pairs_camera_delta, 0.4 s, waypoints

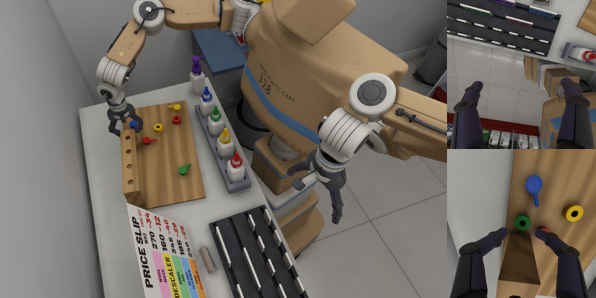R -352 -62 1194, 0 56 83, 93 -29 20, 44, tips 0 -31 146, 0 30 147. L 207 105 741, 0 56 83, -57 -68 46, 126, tips 0 75 146, 0 -74 147. Base. Camera 1876, 0 -56 -83

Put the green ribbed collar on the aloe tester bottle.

R: position x=-1 y=+13 z=+19 index index_x=+0 index_y=+0 index_z=+0 | base forward=+0 left=+0 turn_left=+0.0
